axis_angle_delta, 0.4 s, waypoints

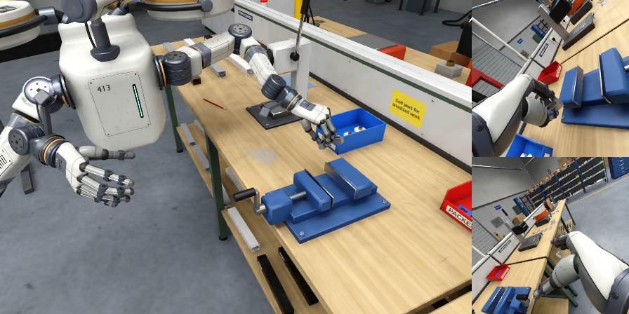R 460 -22 1217, 18 92 -36, 98 -15 10, 96, tips 15 -12 123, 21 106 124, 4 106 125, -13 107 122, -28 104 102. L 345 530 1044, 25 32 -91, -82 -42 -38, 10, tips 15 -33 124, 24 -58 125, 7 -58 125, -10 -42 57, -22 -41 52. Camera 1019 -1 1605, -76 28 -59, 38 92 -6

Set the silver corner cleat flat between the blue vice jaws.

right position: 0.0 0.0 0.0
left position: 5.3 -3.1 0.7; rotation: -0.01 0.28 -0.96 17.1; gripper: 0.0; thumb: 0.4 -2.8 -1.2; index: -0.2 1.2 -0.5; middle: -0.1 1.4 -0.7; ring: 0.0 0.0 -0.1; little: 0.0 -0.1 -0.1
